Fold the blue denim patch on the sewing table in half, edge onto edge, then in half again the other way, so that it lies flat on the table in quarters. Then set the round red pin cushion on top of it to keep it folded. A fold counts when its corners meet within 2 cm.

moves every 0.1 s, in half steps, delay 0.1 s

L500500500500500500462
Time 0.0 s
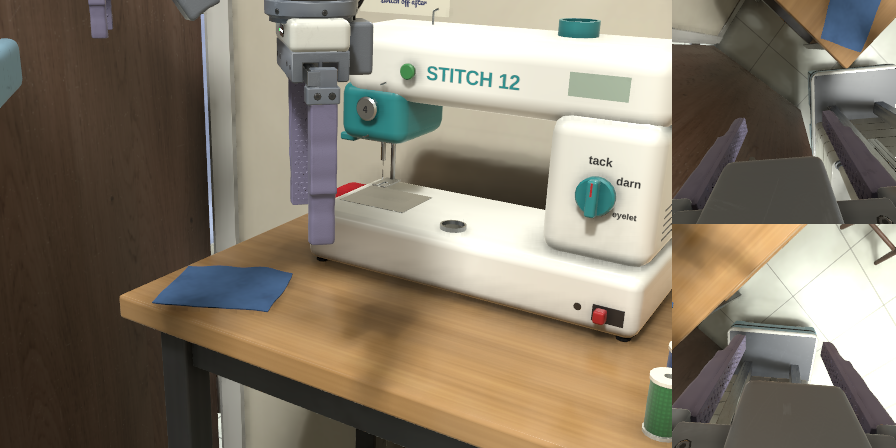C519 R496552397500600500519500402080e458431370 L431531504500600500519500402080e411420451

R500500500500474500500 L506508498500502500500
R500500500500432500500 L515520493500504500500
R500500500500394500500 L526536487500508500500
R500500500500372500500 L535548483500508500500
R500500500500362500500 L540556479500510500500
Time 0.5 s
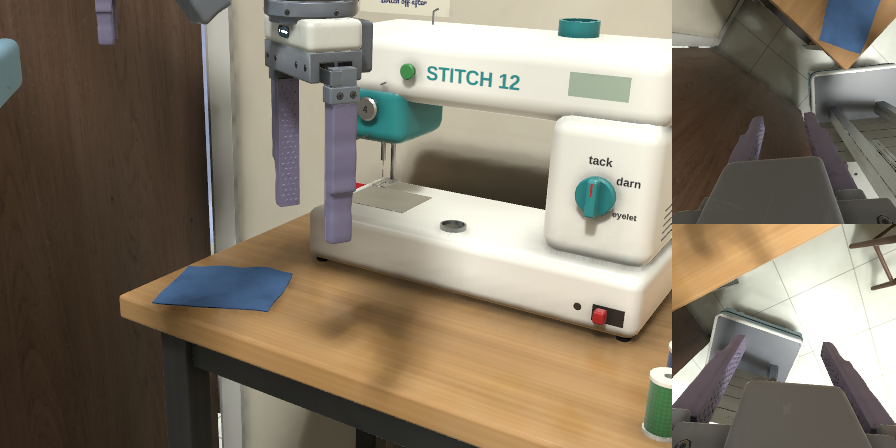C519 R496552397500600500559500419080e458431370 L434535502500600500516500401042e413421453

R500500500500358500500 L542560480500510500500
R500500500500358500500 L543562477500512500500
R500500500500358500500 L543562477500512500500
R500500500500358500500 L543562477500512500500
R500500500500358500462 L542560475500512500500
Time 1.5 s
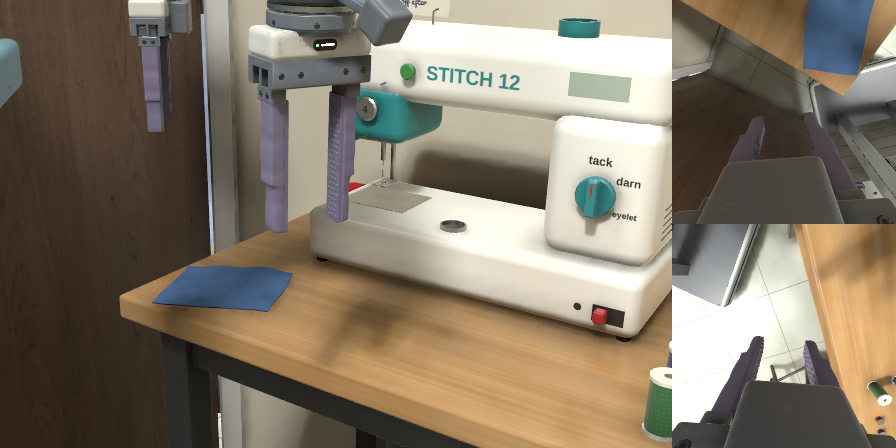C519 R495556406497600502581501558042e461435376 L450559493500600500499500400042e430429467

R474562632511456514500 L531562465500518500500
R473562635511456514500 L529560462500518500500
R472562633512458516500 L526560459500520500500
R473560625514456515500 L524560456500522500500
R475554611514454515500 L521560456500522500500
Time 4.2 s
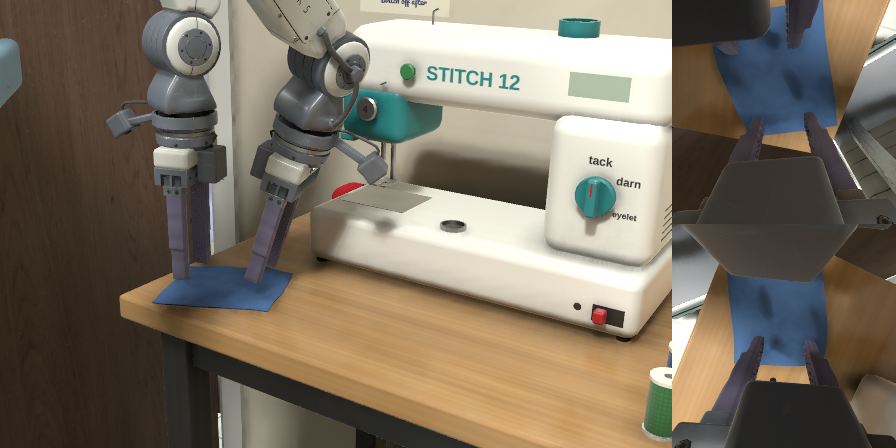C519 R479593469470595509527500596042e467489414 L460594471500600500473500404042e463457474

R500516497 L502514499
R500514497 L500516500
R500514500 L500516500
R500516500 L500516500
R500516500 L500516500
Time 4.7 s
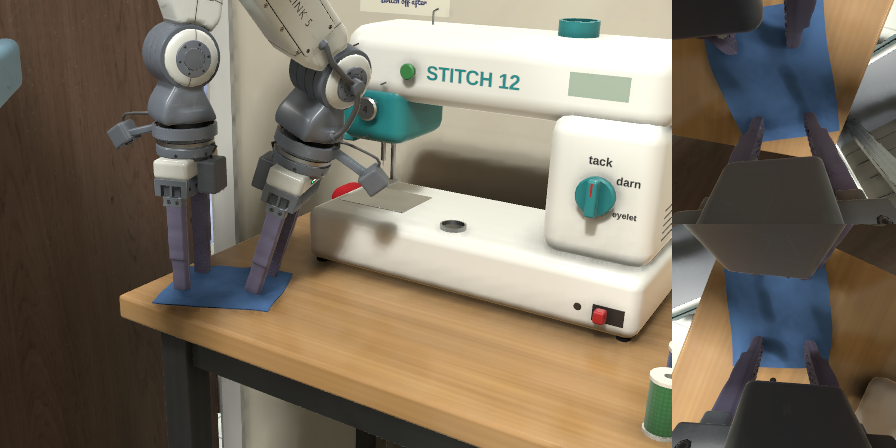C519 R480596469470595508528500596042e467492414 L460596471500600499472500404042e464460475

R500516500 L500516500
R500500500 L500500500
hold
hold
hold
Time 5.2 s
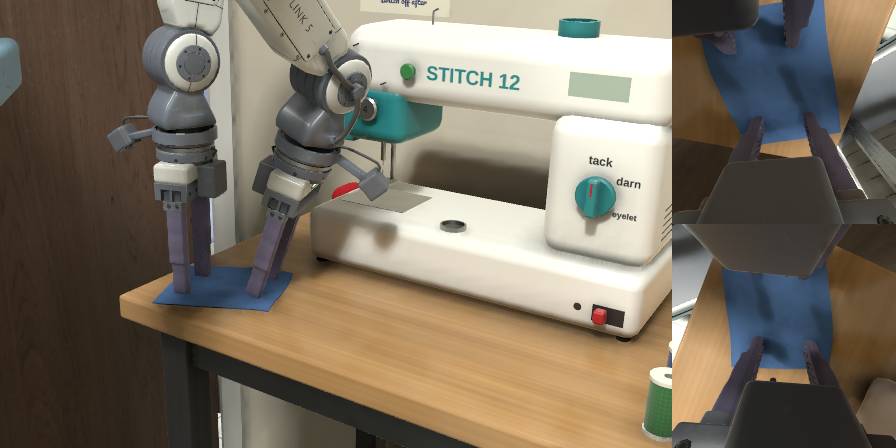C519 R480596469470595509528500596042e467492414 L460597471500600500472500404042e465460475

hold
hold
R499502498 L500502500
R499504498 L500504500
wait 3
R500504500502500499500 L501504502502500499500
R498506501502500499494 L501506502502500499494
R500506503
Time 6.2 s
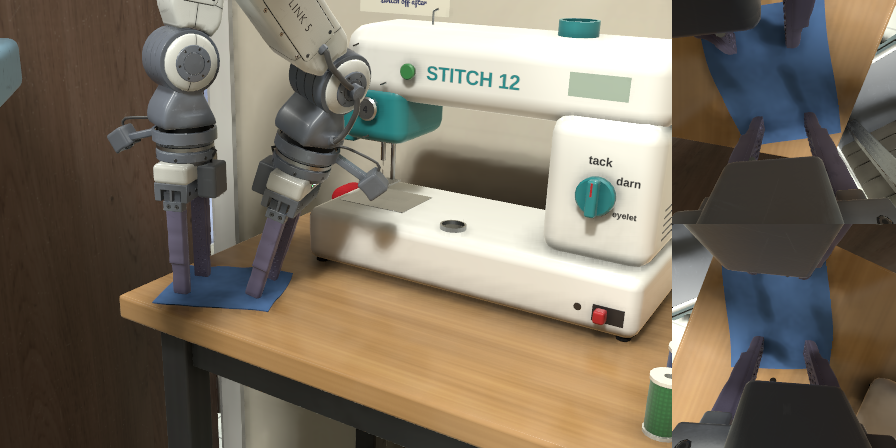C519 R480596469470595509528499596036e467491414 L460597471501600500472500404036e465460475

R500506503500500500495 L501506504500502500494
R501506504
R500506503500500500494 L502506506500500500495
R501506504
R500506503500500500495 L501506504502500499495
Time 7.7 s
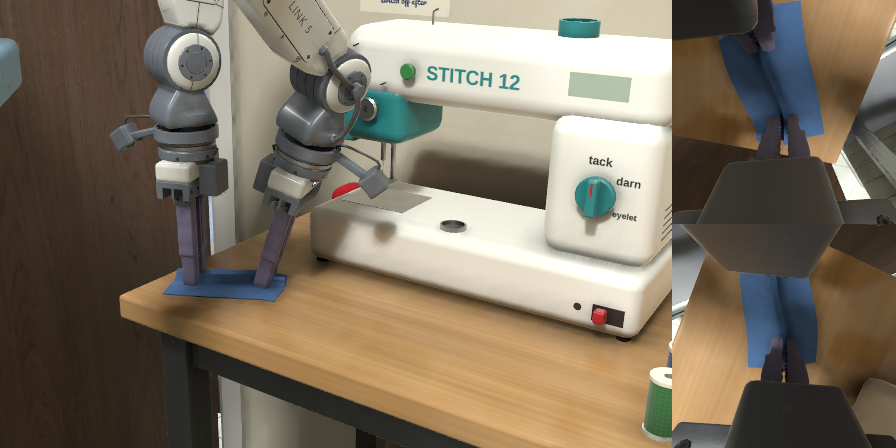C519 R480596471470595509528499596003e467494414 L460597473501600500472500404006e464460476

R501502504 L501502507
R501500504 L502500506
hold
L501500502500500500495
R498500501
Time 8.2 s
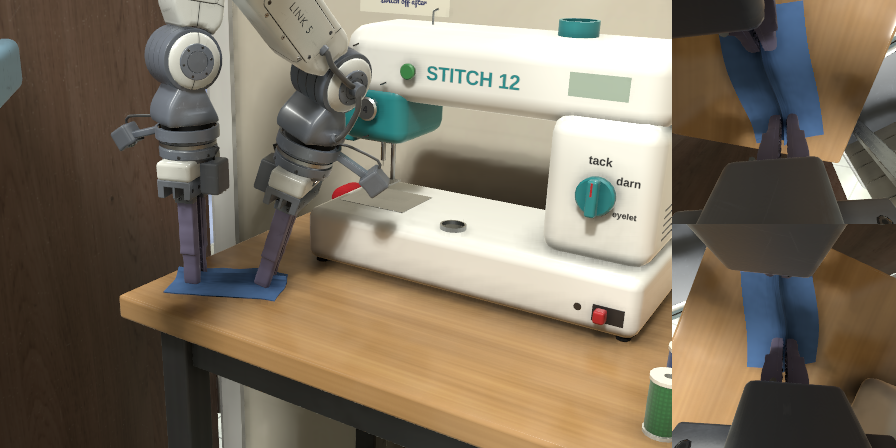C519 R480596471470595509528499596003e467494414 L460597474501600500472500404004e463460476

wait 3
R500500500
hold
hold
R504480499 L503480498
R512460496500502500500 L510460497500502500500
R529438488500506500500 L527440492500506500500
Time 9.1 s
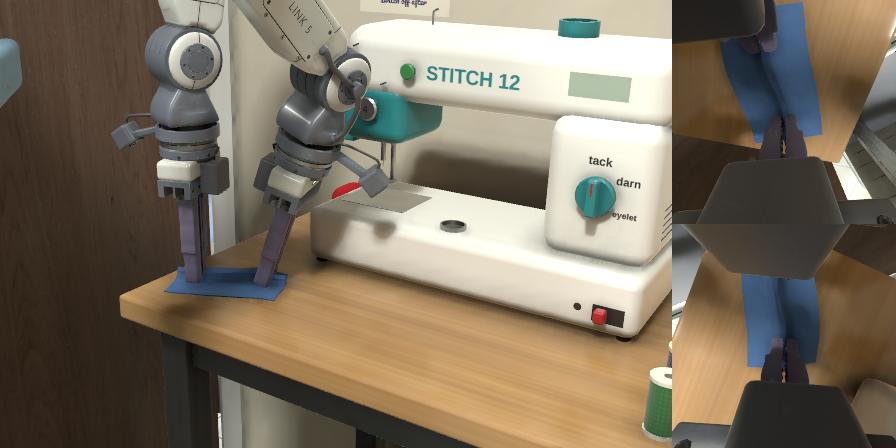C519 R480595471470595509528499596003e467492414 L460596474501600500472500404002e463458475

R545432480500512500500 L547432489500512500500
R568440470500518500500 L570440483500518500500
R586454464500524500500 L588454479500524500500
R596472458500530500500 L600474478500530500500
R598488454500536500500 L607488478500538500500
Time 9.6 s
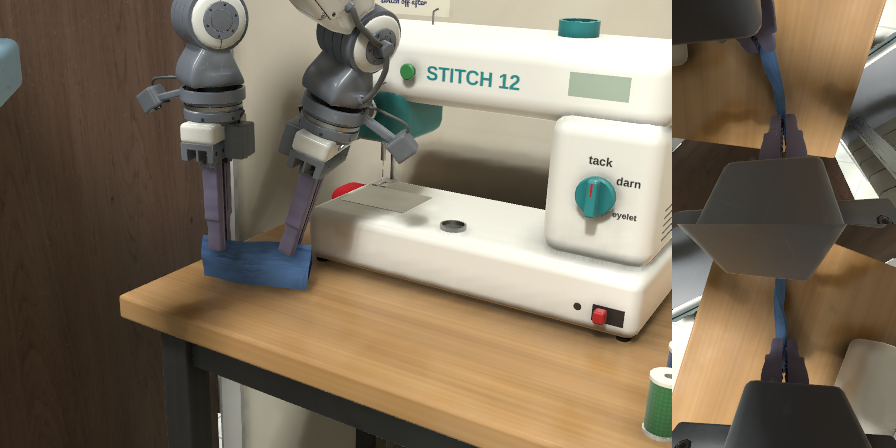C519 R491584467472595513537499593003e473484408 L472585471501600500462501407002e461448465

R601498451499540498500 L611498477500540500500
R601504451499542498500 L614504477500542500500
R600506452499542498500 L611508477500540500500
R588510454500538500500 L601510477500538500500
R561518455500528500500 L569518471500528500500
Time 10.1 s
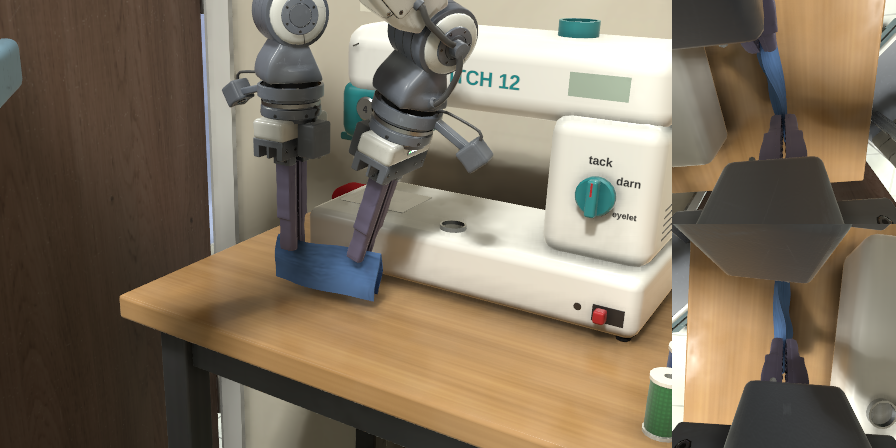C519 R510584458476595519560499580003e481486401 L493585467500600500440500420002e468453457

R530526457 L535526467
R500530454 L502530460
R482528454 L483528455
R472526451 L472524451
R467524452 L468524449
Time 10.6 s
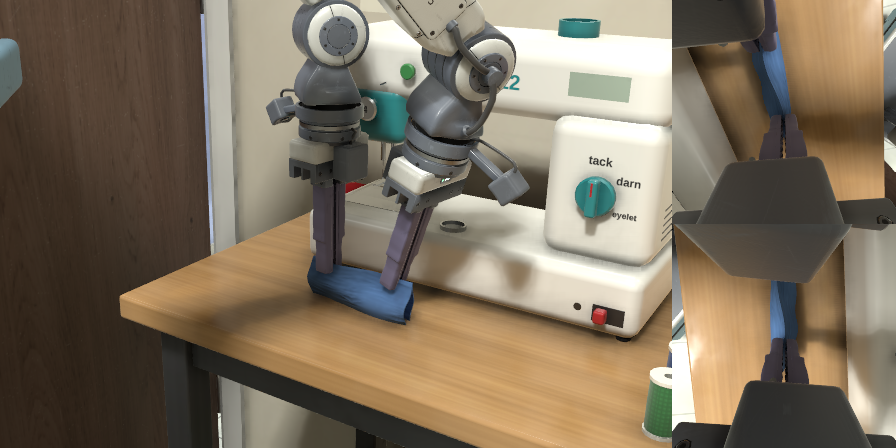C519 R514589449478595522568499574003e484483397 L498589460500600501432501426002e473457453

R466526450 L466526450
R467526452 L467526452
R471522457 L471524459
R479518466 L477518467
R486510478 L486512478
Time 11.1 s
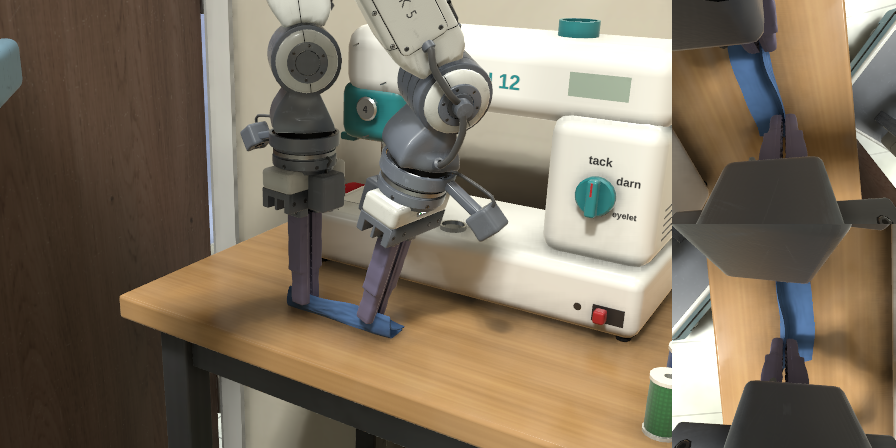C519 R508593440478595522568499574003e484478395 L492594451500600501432501426002e475459447

hold
hold
hold
hold
R500502500500500500515 L500500500500500500515
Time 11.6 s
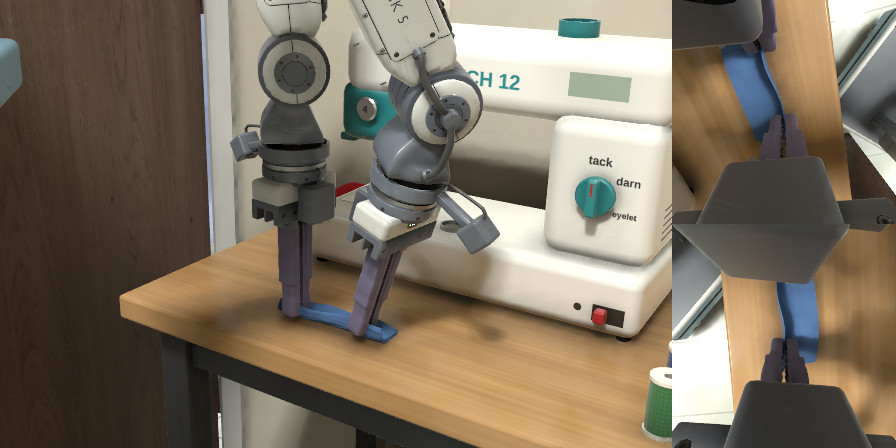C519 R507594438478595522568499574003e484478394 L490595449500600500432501426003e475460446

hold
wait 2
R499498498 L499498498
R494496492 L494494492
R490490485500500500540 L488488484499500498482
R493474478500502500540 L483472488494494499500
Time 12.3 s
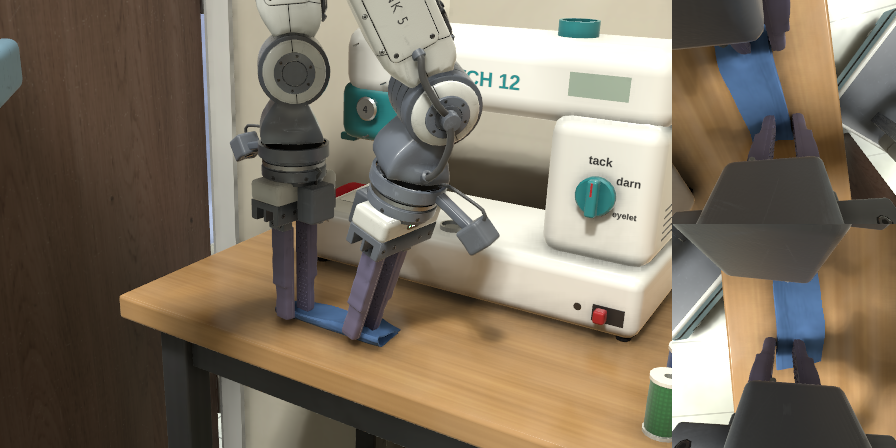C519 R507594437478595521568499574019e484477394 L490595448500600500432501426018e475459446

R497460477497506500537 L484460495492486499500
R499462483497514500500 L487462505487478500500
R498472491494520499500 L490474510484474500500
R498484497493526501500 L493486513482470499500
R498490501493532501500 L492492519478464497500
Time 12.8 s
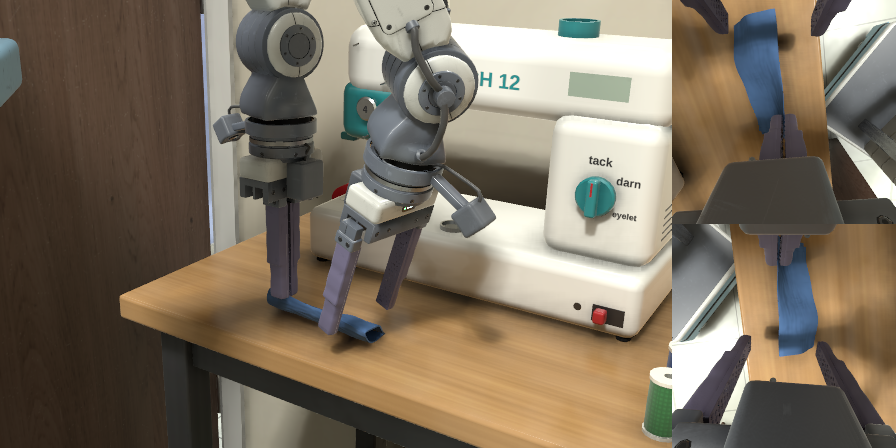C519 R506588434480596522573500569069e483470392 L487589448501600494441496420002e471454450

R498490501492536499500 L492494522476460496500
R498490504492540499500 L491494527474456495500
R497490505490540500500 L491494527474454495500
R495490506490540500500 L491494527472454497500
R495490506489540499500 L491494525472454497500
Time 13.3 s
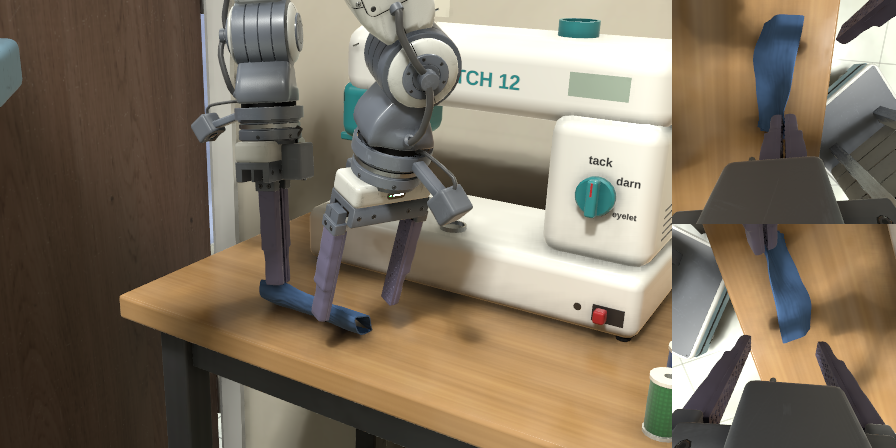C519 R505587435485597520587503549069e480467393 L485588453507597479464482408002e467454462

R495490506489540499500 L492496522472454497500
R493492508489542499500 L492498519475454497500
R493494508492542499500 L494500518475454497500
R493496511492542499500 L494500515473454498500
R493496508490540500500 L495500514472454497500
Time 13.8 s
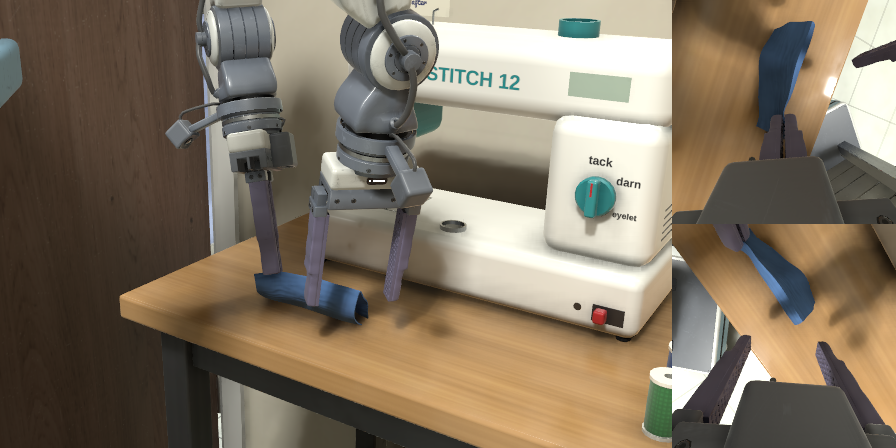C519 R504585436491598517597505523069e477464395 L484587457518592465493466406002e463457474

R492498509490540500500 L496502511472452497500
R493498511489540499500 L496502511472454497500
R491500512489542499500 L496504511473454498500
R490502513489542499500 L496504511473454498500
R488502514492542499500 L495504509473454498500
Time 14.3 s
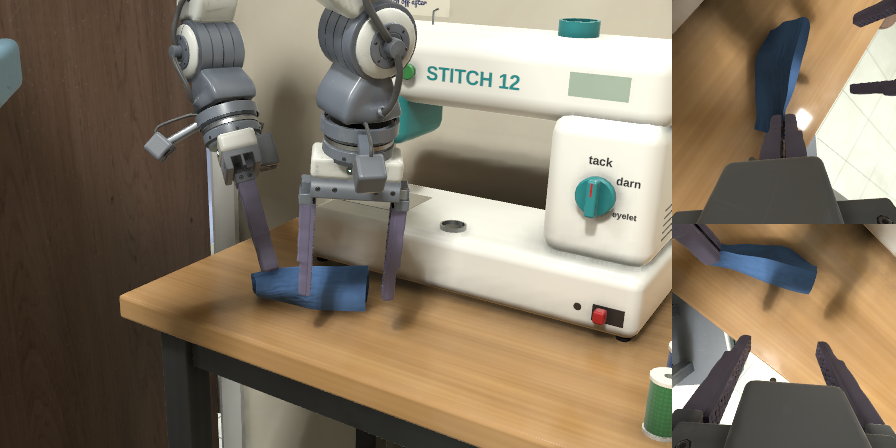C519 R503585438495599512600505495069e474464398 L483588459532584457520449416002e458461484

R490502513492542499500 L496504508474454495500
R488502514492542499500 L496504508474454495500
R488502514489542499500 L496504508474454495500
R488502514489540499500 L496504508473454498500
R488502514489540499500 L496504508473454498500
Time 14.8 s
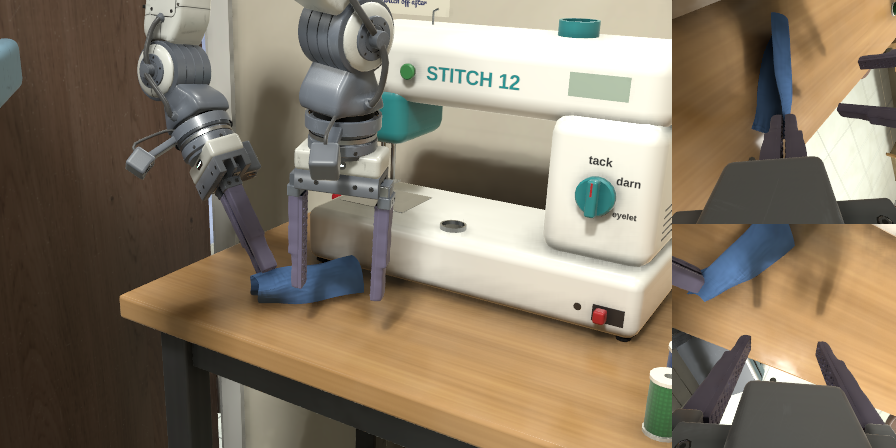C519 R501585441499600506594503467069e471465402 L482589461548575454542435436002e454468493

R491502515492540499500 L496504508473456498500
R491502512492534499500 L498504507478460497500
R493500511494528499500 L498502507482470496500
L500502503489480499500
L500500503
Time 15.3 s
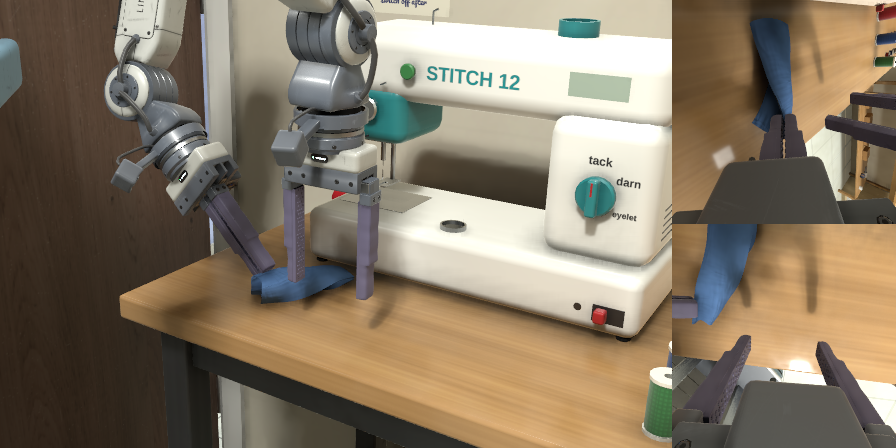C519 R499586443500600500584500446069e469467404 L482589462560567458554426460002e450474499

L500500500
hold
hold
R508498494 L503498500506508505500
R516496488 L507498499512518509500
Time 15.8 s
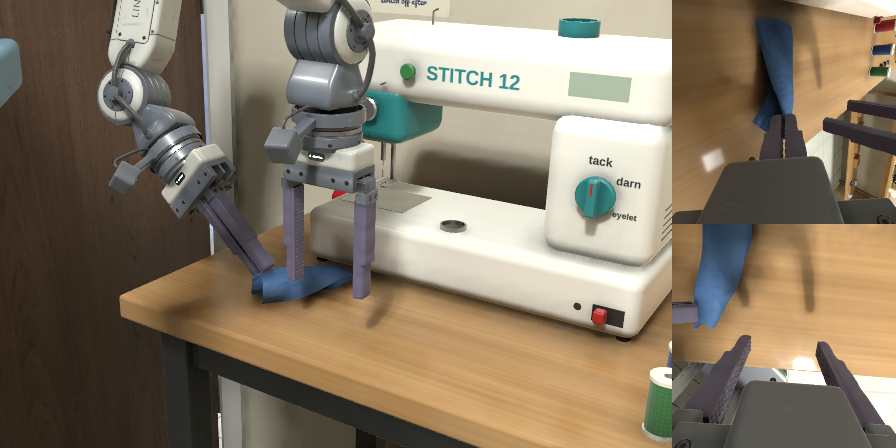C519 R499586443500600500583500444069e469467404 L482590462561567458556426462002e450474499

R528494481 L514498502519528515500
R533494477 L517498499525534519500
R537494476 L521498501529538521500
R537492473 L521496501529540521500
R537492473 L521498501530540522500
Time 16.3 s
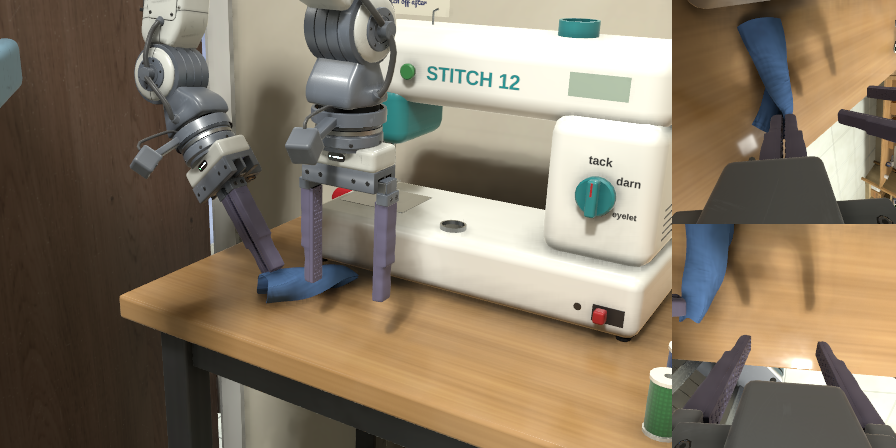C519 R505584439500600500583500445069e472467401 L485589462544580458553440440002e457465489

R539492472 L518498501530540522500
R539492472 L519498498530540522500
R539492472 L517498499529540521500
R539492475 L518498501529538521500
R539494475 L518498501529540521500
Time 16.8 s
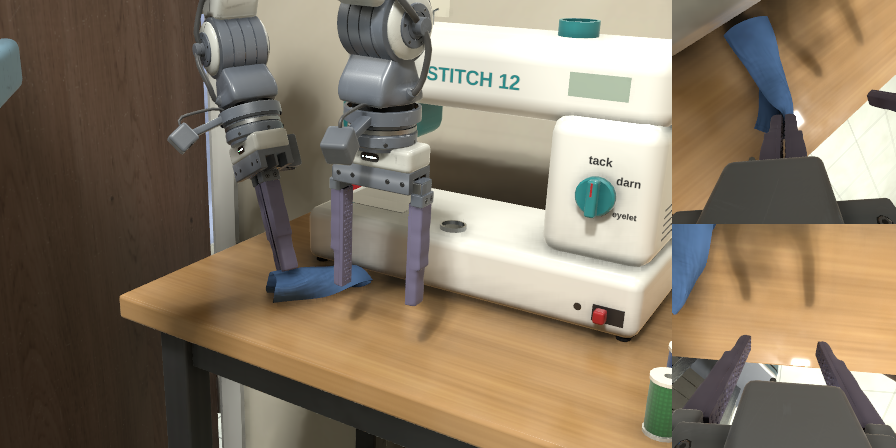C519 R512583434500600500583500445069e476467398 L488589462520592466541460418002e463458476

R533494477 L518498501528542516500
R525496480 L517498499525546509500
R516496488 L516500498521548504500
L514500499518550501500
L513500497517550499500
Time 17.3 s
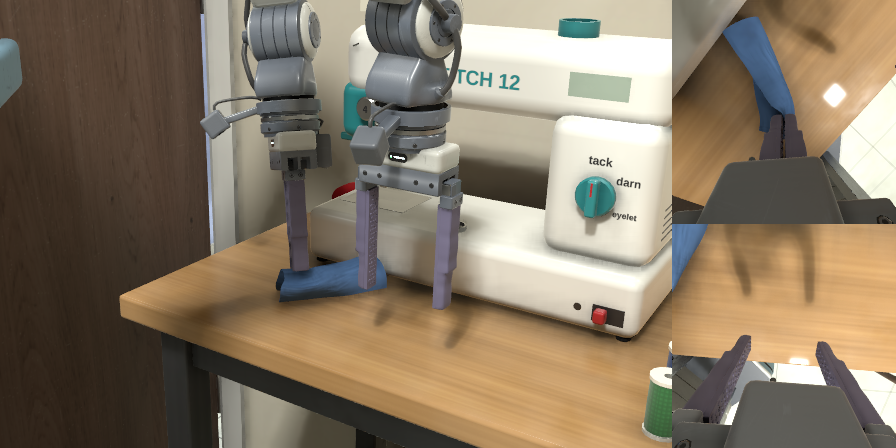C519 R517582431500600500583500445069e478467395 L492589462506597477516477404002e467457466

L513500497516550498500
L512500496516550498500
L513500495516552498500
L513500495516552498500
L513500495516552498500
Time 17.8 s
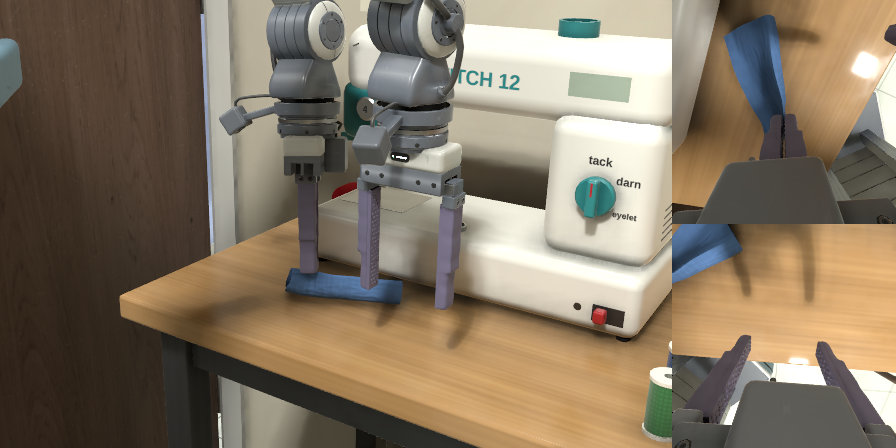C519 R517582431500600500583500444069e478467395 L494589461501599487482487402002e470457460

L513500495516552498500
L513502495516552498500
L511502491516552498500
L509506488513550497500
L497512477510550497500
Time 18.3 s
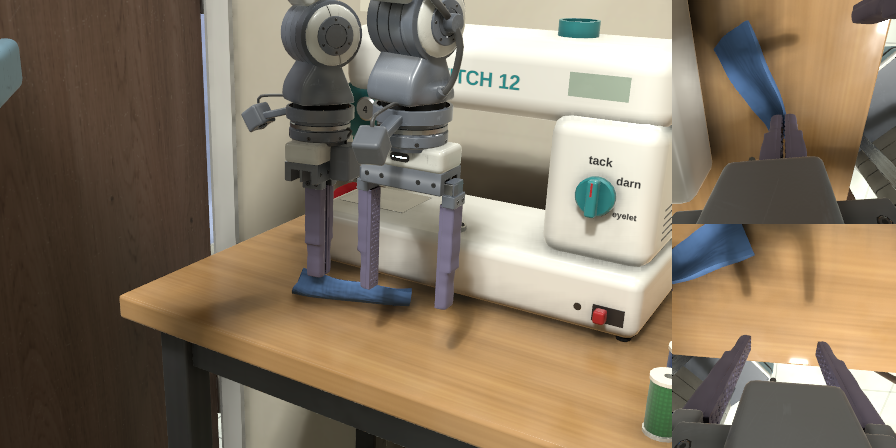C519 R517582431500600500583500445069e478467395 L496589460500600498449498414002e472457454

L484520464506548498500
L474526454502544499500
L469528451500538500500
L470526455500526500500
L477520464
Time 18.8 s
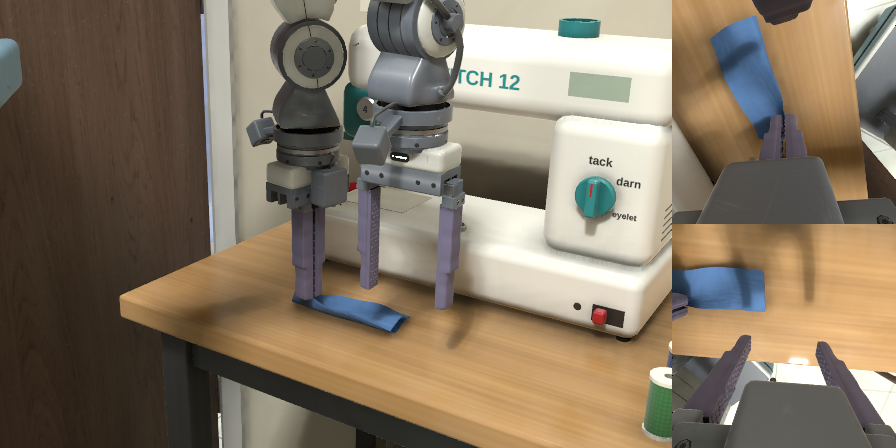C519 R517582431500600500583500444069e478467395 L492594452500600500428500431002e474459449

L484512477500506500500
hold
hold
hold
hold
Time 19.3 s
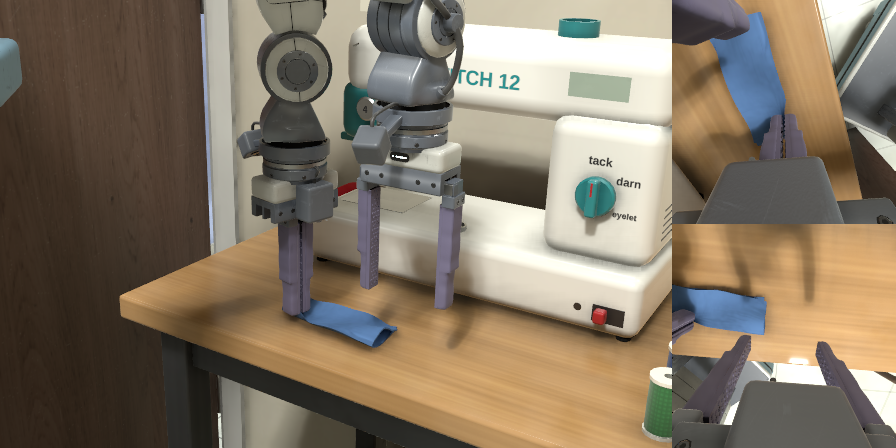C519 R517582431500600500583500444069e478467395 L491595449500600500426500433002e475459447

L500500500
L500498500500500500516
L500496500
hold
hold
L499498498
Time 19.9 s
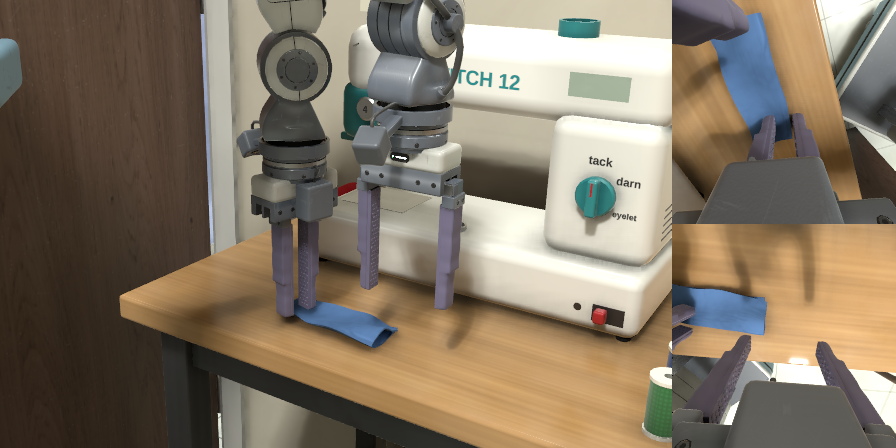C519 R517582431500600500583500444069e478467395 L491594449500600500426500433018e475459446

L493496491
L488492481
L486474478
L486460483498498501500
R500500500 L491458495496490501500
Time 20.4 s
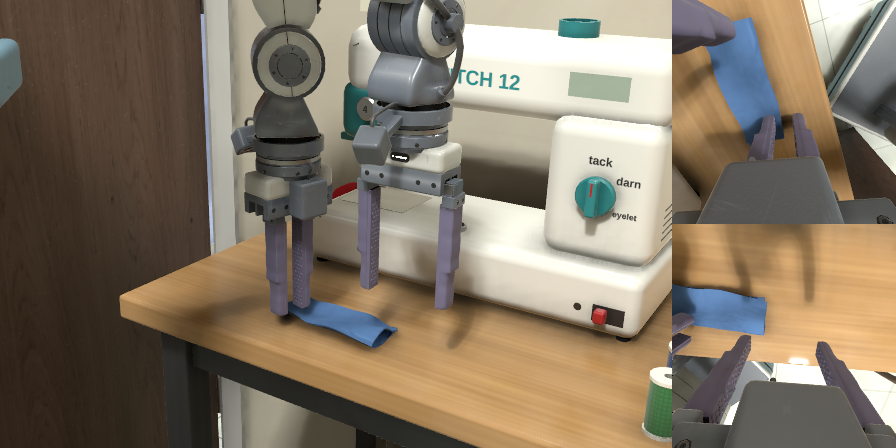C519 R517582431500600500583500444069e478467395 L489592446500600500426500433018e473456444

L491466507488480501500
L490476520482468499500
L491480527476460498500
L492486529473456498500
L494490528473454498500
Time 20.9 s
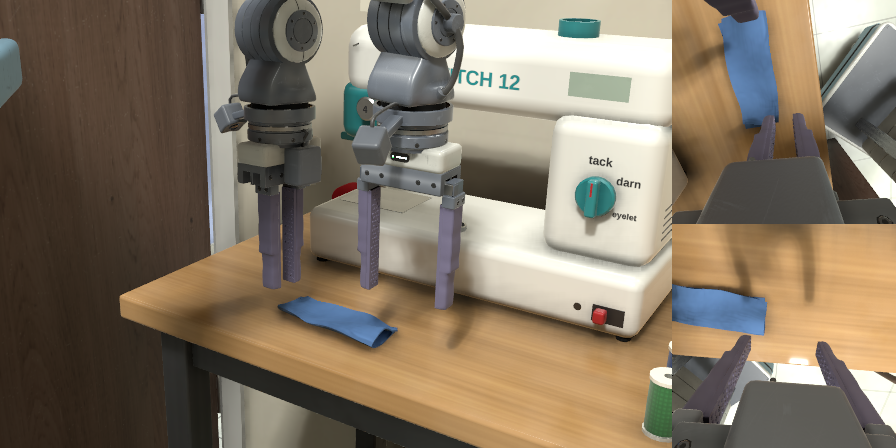C519 R517582431500600500583500445069e478467395 L487586449501599489440492420018e469452452

L494494522473454498500
L495496519473452498500
L495498516473452498500
L495500519473452498500
L495500519473452498500
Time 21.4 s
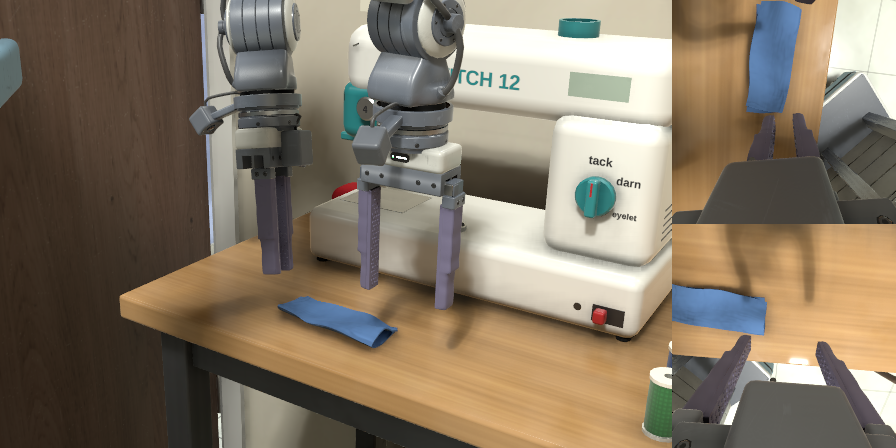C519 R517582431500600500583500444069e478467395 L486585453509596473468477408018e465453464

L493502521473454498482
L494502518473454498500
R498500501 L495502516473454498500
R492502506 L495502514473452498500
R484502512500502500500 L495502514473452498500
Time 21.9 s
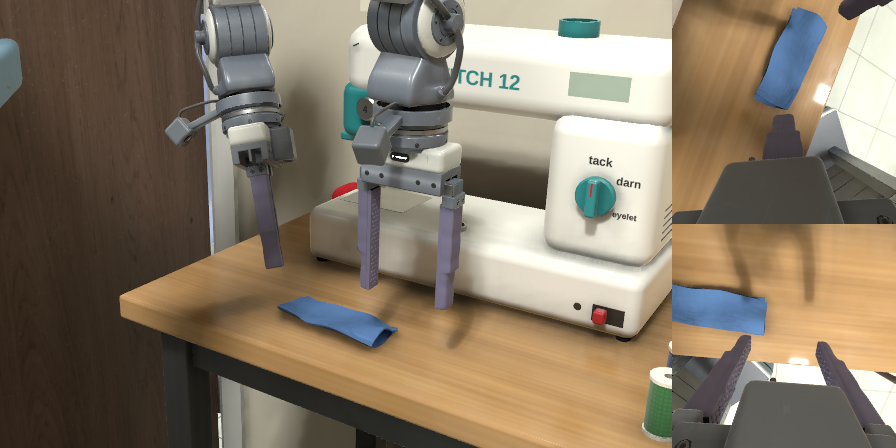C519 R517582431500600500583500444069e478467395 L484586457520590460497460408000e462456475

R474504518 L495504514473452498500
R467506523 L495504514473452498500
R464506525498502501500 L497506512474454500500
R463508527 L497506512474454500500
R461508525 L497506512473454498500
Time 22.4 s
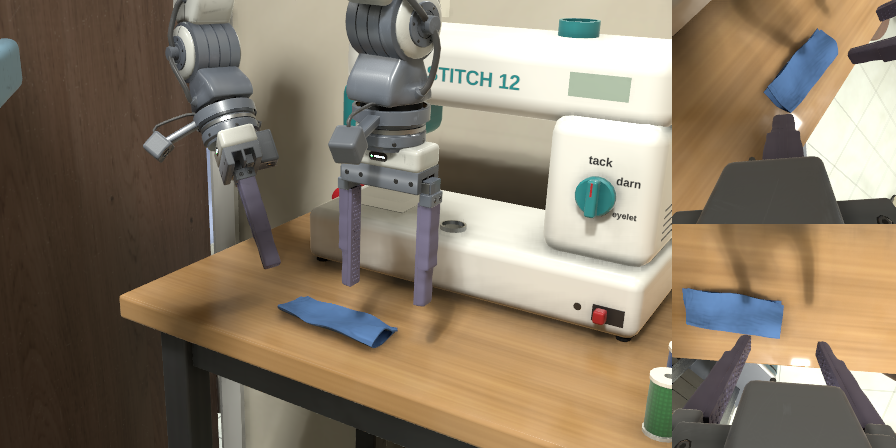C519 R511583435500600500582500443069e475467398 L484587459535582454524445420000e458462485

R460508526500502500500 L496506511473452498500
R461506525 L496508511473452498500
R463506527500502500500 L496508511473452498500
R464506528500502500500 L497508510473454498500
R463506527 L497508510476454498500
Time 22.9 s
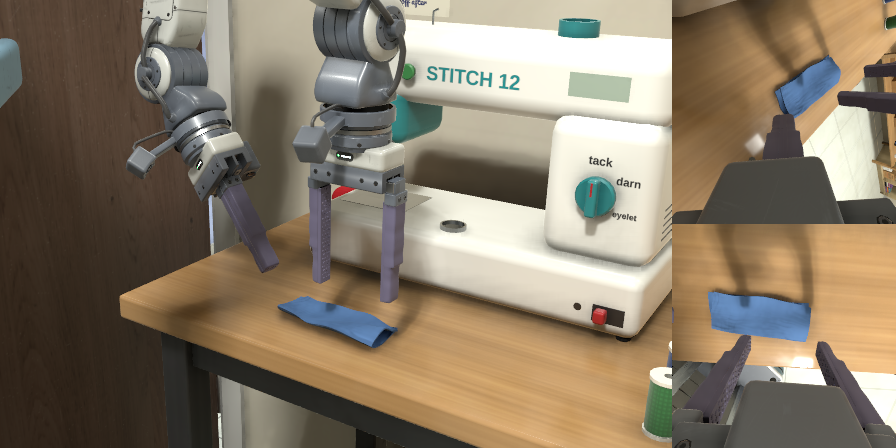C519 R504585440500600500582500442069e471467402 L483588462551573453545432443000e453469494

R467506523500502500500 L498506507479460499500
R474504518 L498504504482468499500
R483504511 L500502503489480499500
hold
hold
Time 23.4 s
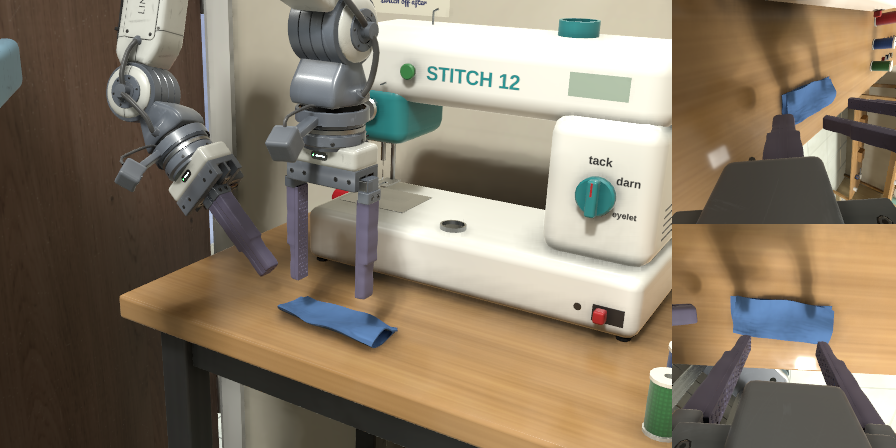C519 R499585444500600499581500442069e469468404 L483589463560567457555426461000e450474499

R498500501
hold
hold
R509522511500506500500 L509510495500502500500
R515544519502510499500 L519518492500506500500
R512558516 L530526489498508501500
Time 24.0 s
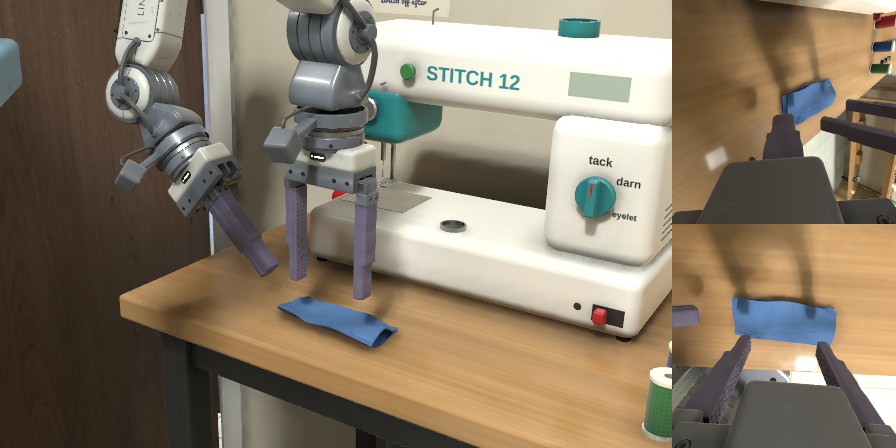C519 R500588445500600500580500440069e469471405 L484590462560567457554426461000e452475498

R505556506 L531528488497508500500
R499544498 L524526492500506500500
R498534497 L513524495500504500500
R499522498
hold
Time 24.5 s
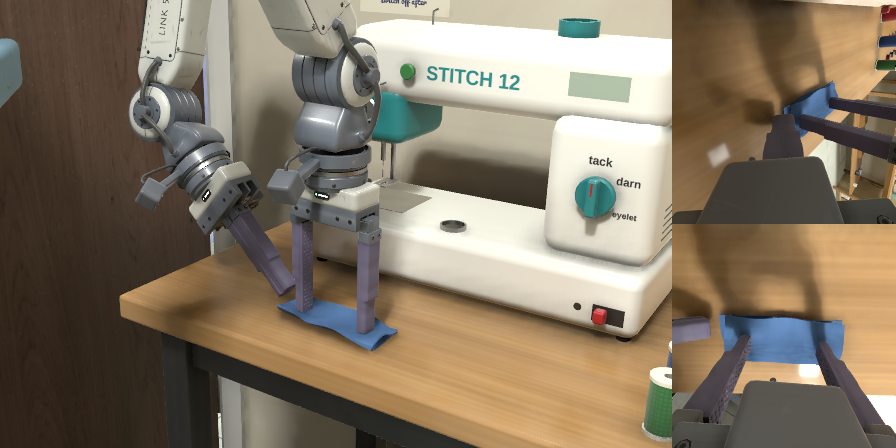C519 R500597446500600500579500438069e471477407 L488595461558567454553426459000e456479496

hold
hold
L512502493
R502506499500500500490 L523504484
R503506498500500500490 L528504481
R506506495498500501495 L525502480
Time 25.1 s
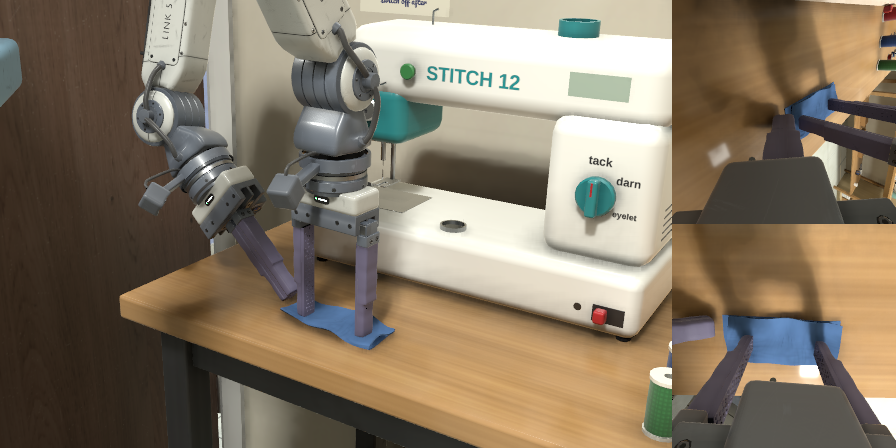C519 R500597446500600500579500438059e471478407 L490596460558567454553426459000e459480495

R507506492 L524502482
R508506491498500501492 L522502483
R510506490 L522502483
R510506490500500500492 L521502484
R510506490 L521502484
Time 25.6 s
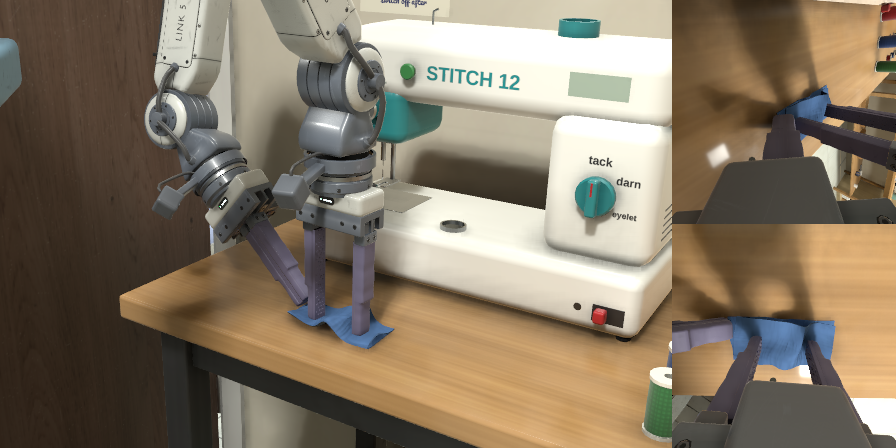C519 R502597445500600500579500438039e472478407 L494596456558567454553426459000e462480491

R510506490500500500492 L522502483
R510506487 L522502483
R510506487498500501491 L522502483
R510506487 L522502483
R510506490498500501492 L522502483
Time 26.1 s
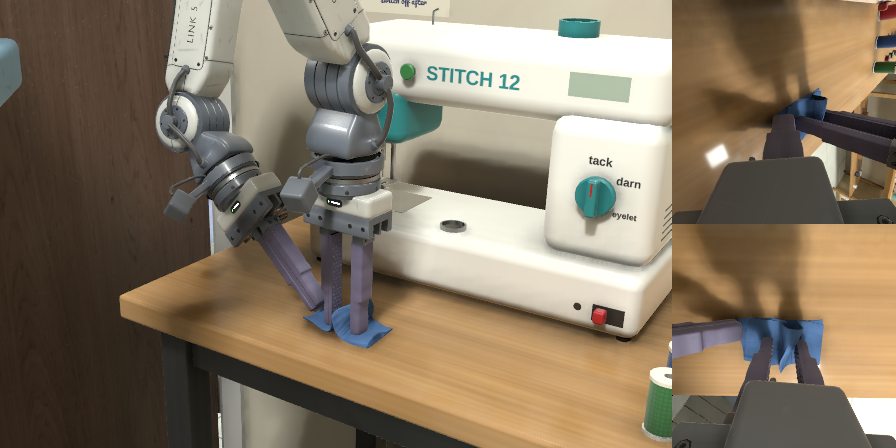C519 R504597443500600500579500438022e473478406 L497596453558567454553426459000e466480487

R510506490 L524502482
R510506490500500500492 L522502483
R511506489500500500493 L524502482
R511506489500500500495 L522502483
R510504490 L519502485
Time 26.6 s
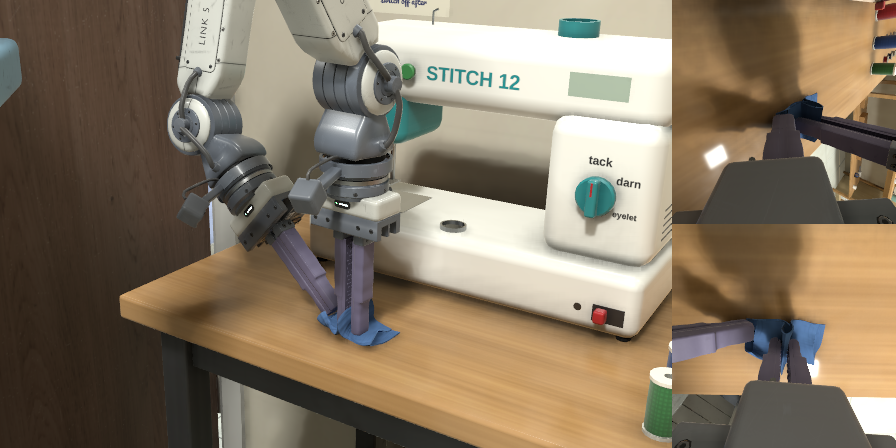C519 R506597442500600500579500438006e474478405 L501596450558567454553426459000e469480483

hold
R503502495 L508502494
hold
hold
hold
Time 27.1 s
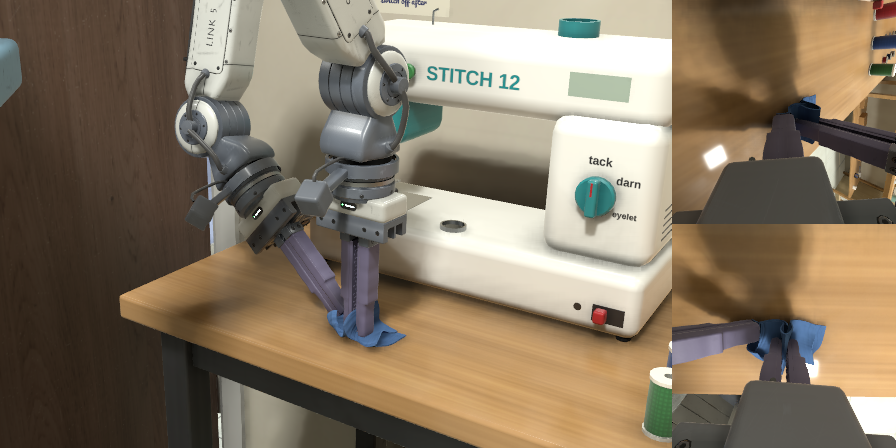C519 R507597441500600500579500438004e475478404 L503596449558567454553426459000e470480481

hold
R498496501505502506500 L478490514
R497488502513504513500 L453478534
R495478506522508521500 L425464556
R493470508528508526500 L407456573502500503500
R494470512532510531500 L400454583509498511500
